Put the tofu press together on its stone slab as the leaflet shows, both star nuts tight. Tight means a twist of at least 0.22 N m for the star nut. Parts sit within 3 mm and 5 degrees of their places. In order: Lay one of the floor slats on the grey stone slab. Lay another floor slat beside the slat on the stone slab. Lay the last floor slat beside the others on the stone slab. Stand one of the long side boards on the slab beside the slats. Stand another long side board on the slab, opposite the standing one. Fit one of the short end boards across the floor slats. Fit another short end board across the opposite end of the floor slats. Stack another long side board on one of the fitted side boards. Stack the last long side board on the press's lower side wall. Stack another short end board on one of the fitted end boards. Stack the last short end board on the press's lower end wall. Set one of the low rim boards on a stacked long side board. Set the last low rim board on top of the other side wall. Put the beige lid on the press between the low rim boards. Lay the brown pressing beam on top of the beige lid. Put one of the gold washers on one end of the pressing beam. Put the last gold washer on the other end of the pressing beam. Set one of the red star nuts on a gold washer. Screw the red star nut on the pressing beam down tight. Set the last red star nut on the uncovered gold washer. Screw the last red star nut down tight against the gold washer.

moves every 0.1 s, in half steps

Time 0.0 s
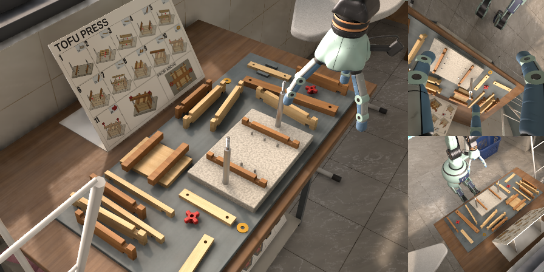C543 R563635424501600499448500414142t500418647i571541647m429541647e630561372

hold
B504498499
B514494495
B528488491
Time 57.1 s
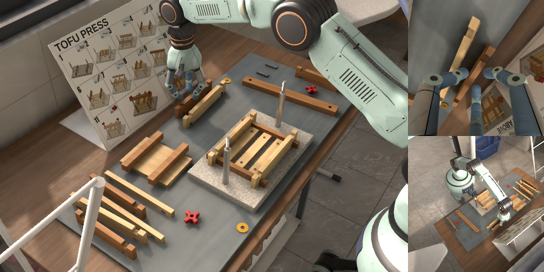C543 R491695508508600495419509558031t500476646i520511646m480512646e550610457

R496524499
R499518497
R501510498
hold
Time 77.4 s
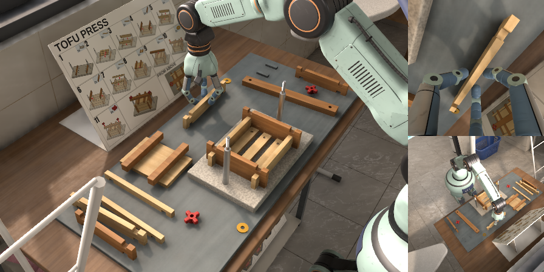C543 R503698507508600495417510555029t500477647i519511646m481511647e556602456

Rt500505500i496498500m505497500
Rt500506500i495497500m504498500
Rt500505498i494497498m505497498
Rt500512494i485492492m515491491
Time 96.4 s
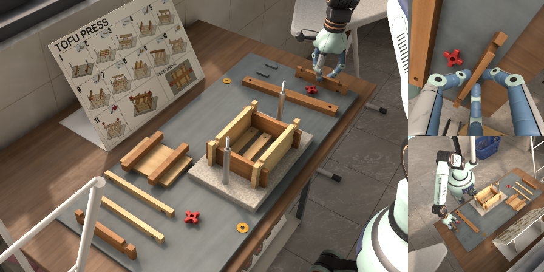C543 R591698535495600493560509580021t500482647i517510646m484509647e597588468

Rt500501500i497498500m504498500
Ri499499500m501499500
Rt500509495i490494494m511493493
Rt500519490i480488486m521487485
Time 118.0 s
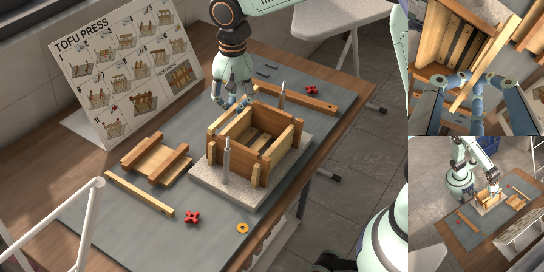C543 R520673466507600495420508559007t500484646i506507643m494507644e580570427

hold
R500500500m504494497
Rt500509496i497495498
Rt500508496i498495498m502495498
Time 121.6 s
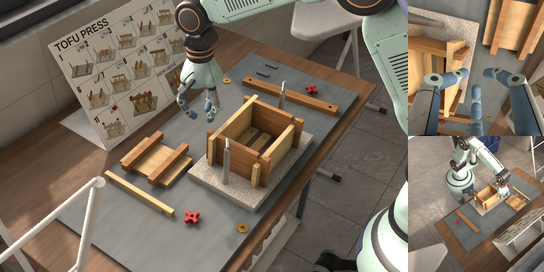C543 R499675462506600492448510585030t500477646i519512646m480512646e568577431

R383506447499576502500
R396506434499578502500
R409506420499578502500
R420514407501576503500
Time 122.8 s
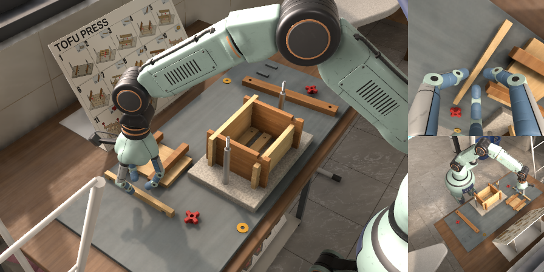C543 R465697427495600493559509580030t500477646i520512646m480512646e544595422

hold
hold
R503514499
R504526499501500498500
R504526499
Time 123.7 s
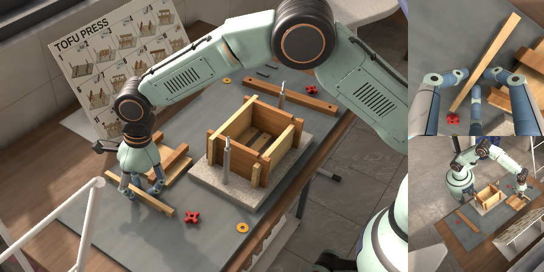C543 R465703427496600493559508580030t500477646i520512646m480512646e542597422

hold
Rt500505500i496498500m504498500
hold
Rt500505500i496497500m504498500
Rt500505500i496497500m504497500
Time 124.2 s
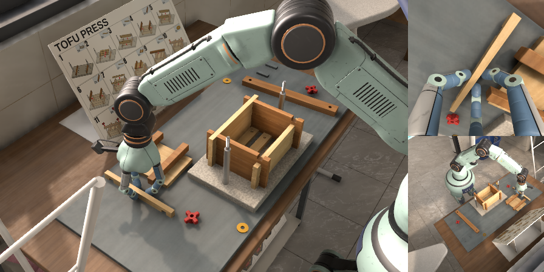C543 R465703427496600493559508580021t500482646i516509646m484510646e542597422

Rt500502499i498498499m502498499
Rt500511494i486492492m514492492
Rt500520488i476486483m524486483
Rt500522487i476485482m524485482
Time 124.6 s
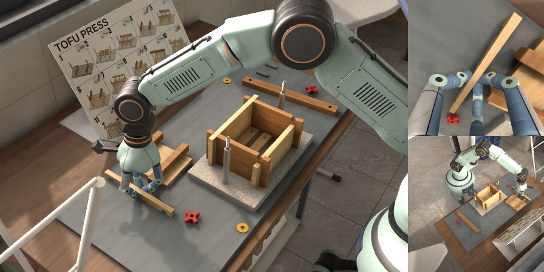C543 R465703427496600493559508580007t500485645i506507642m494507642e542597422

R500488500500498500500t500523486i483485486m516485486
R500466500500496500500t500522487i481485484m518485484
R502436501500486500500
R508404503500474500500
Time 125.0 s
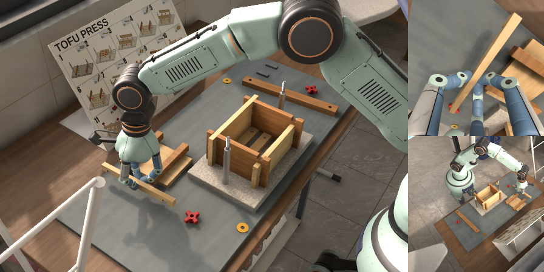C543 R466693428496600493553508584006t500485645i505507642m495507642e544593421

R519382507500462500500
R535378510500456500500m518486485
R554386515501452498500
R575400522499448497500i482485485
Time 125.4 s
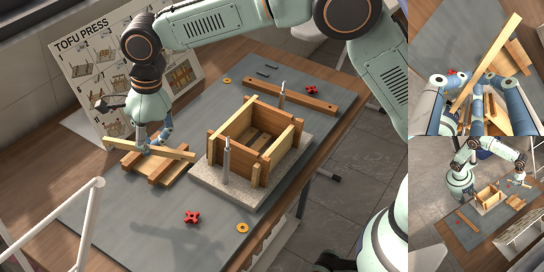C543 R475667430498600492522508597006t500485645i505507642m495507642e556582421

R594420528499444497500t500521488
R612444532501442498500
R622468534501442498500i482486485
R625486535501442498500
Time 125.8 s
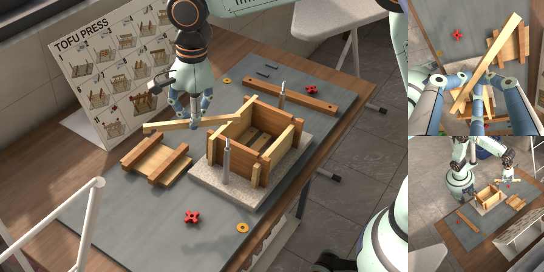C543 R500657437501600492478508597006t500485645i505507642m495507642e576570420

R629494536501442496500m517486486
R627498536501444496500i483486485
R629504536501446498500
R629514536499448497500
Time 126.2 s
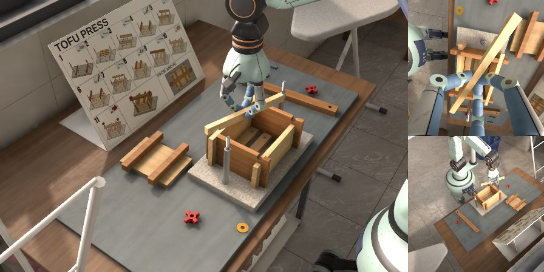C543 R528657444504600493441508580006t500485645i505507642m495507642e596563416

R612534532501454496500
R586562526501460496500
R558574516501470496500t500520488
R529566508501480498500
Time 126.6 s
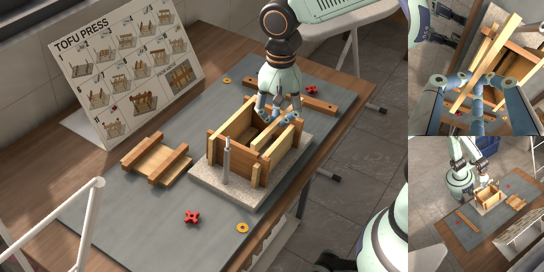C543 R544669449507600495422509562006t500485645i505507642m495507642e602561413

R509544503501490498500
R502520501501496498500
Rt500521488
Rm517486485
hold
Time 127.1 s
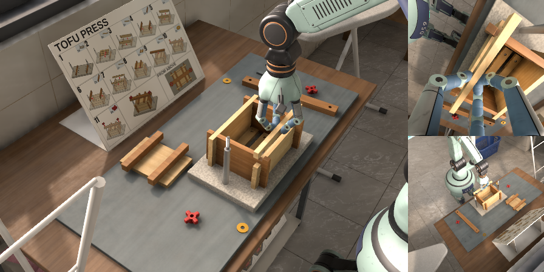C543 R545673449508600495420509559006t500485645i505507642m495507642e600562414

R503502499501500503500
R504508499504500508500
R504510499503500510500
hold
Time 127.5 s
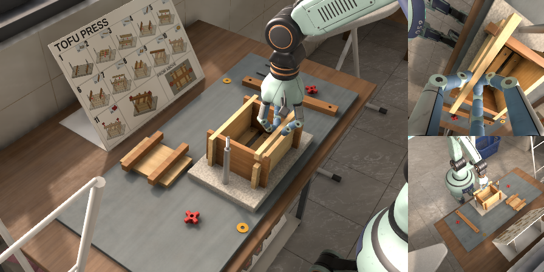C543 R545675449503600497420505559006t500485645i505507642m495507642e602561413

hold
R500500500
hold
hold
R499504502
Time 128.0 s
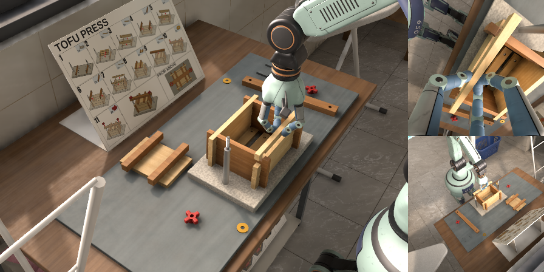C543 R545675449503600497420504559006t500485645i505507642m495507642e602561413

R499506502
R500508500
R500510500
R500510500
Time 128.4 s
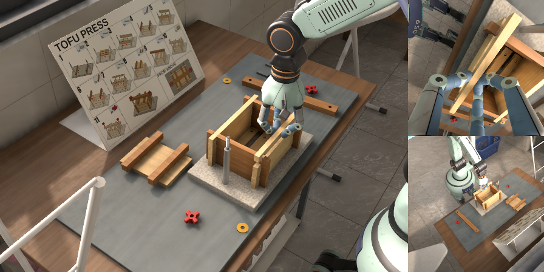C543 R545677449503600497420504559006t500485645i505507642m495507642e601561413

R502510501
R502510501
R500510500
R500508500
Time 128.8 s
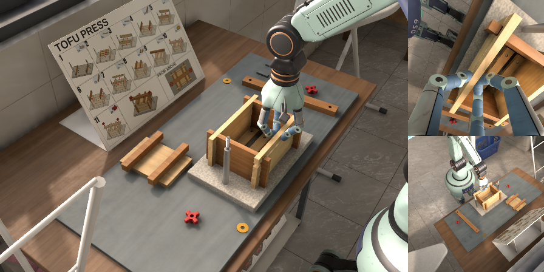C543 R545679449503600497420504559006t500485645i505507642m495507642e600562414

R500510500
R500510500
R500506500
hold
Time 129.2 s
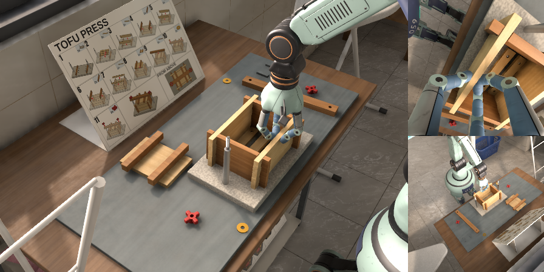C543 R545681449503600497420504559006t500485645i505507642m495507642e599562415

hold
R500502500t500511495i491492494m509492494
Rt500501500i499500500m501500500
Rt500498500i502501500m498501500
Rt500496500i503502500m497502500
Rt500491500i510504501m490504501
Rt500489501i513504503m488504503
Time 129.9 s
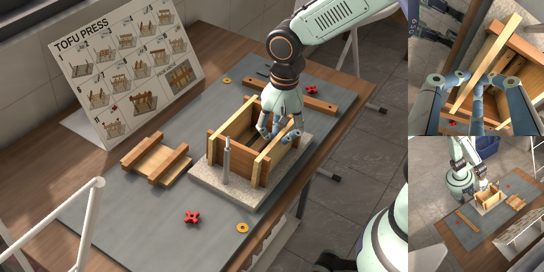C543 R545681449503600497420504559016t500480645i510510643m491510643e599562415

Rt500493501i512504503m488503503
Ri508502503m492502503
R498488499i505501501m495501501
R496466499m497501501
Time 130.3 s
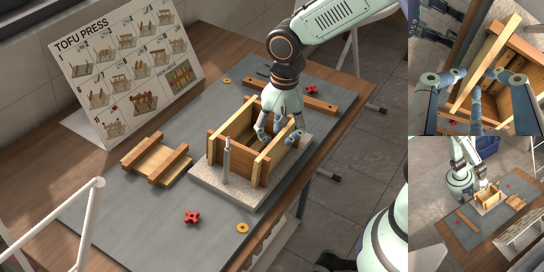C543 R545680449503600497420504559036t500473646i522513646m479513646e599562415

R479454499
R451454500
R418464499499498502500
R391482498m499500500
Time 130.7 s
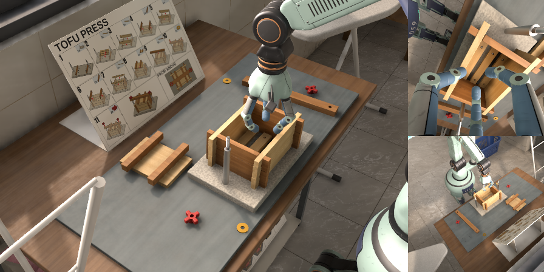C543 R535670449502600497419504559038t500473646i523513646m477514646e598562415

R380496499500498500500
R374502499502498501500
R374504497501498503500
R379508496501498504500
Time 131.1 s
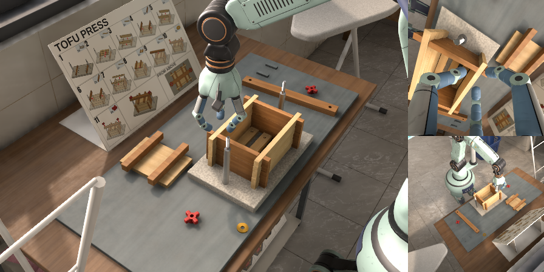C543 R508670449503600498419504558038t500473646i523513646m476514646e579569422

R382522497502498505500
R391544498
R410570498501498503500
R439592500501498503500
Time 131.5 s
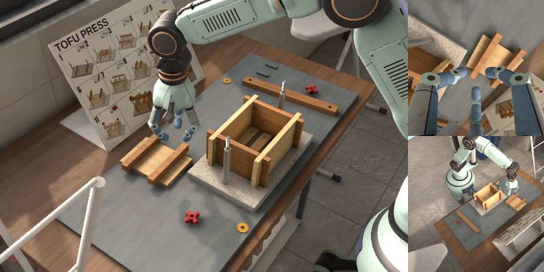C543 R485679448502600499418502557038t500473646i523513646m476514646e559581426

R466592499
R487572500
R497542501
hold
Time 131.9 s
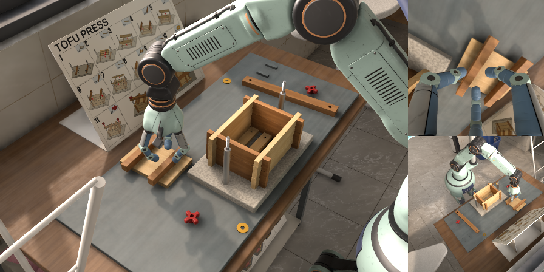C543 R480694448501600499417501556038t500473646i523513646m476514646e551588428

R502504501
hold
hold
R500512500502498501500
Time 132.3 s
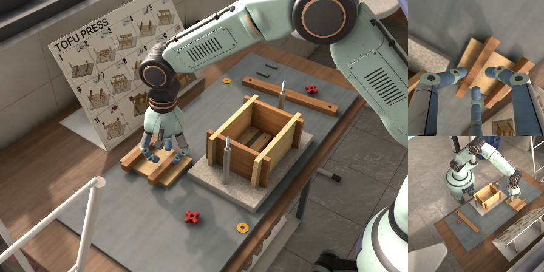C543 R480695448501600499417501556038t500473646i523513646m476514646e551588428

R501522498
R501524498
R500520500
hold
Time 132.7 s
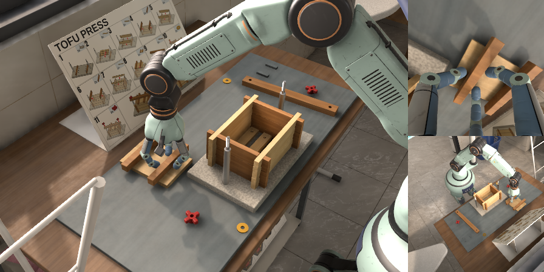C543 R480699448501600500417500556038t500473646i523513646m476514646e550590428

hold
hold
hold
Rt500512500i491495500m510494500
hold
